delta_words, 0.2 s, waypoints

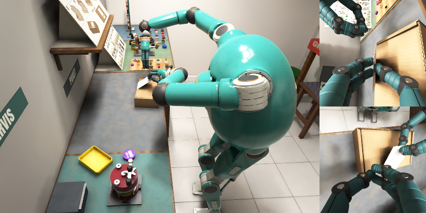R -82 692 1239, 3 89 -46, -7 -45 -89, 0, tips 0 -4 145, 12 6 146, -12 5 146. L -49 707 1136, -69 43 59, 51 86 -3, 0, tips 0 10 145, 12 -5 147, -12 -3 146. Base. Camera 838, 0 63 77, 100 0 0

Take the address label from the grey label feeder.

R right 0t500502500i500499499m500498500 L right 11 down 15 near 1 tipright 2t500494497i500503499m500506497 B500500500
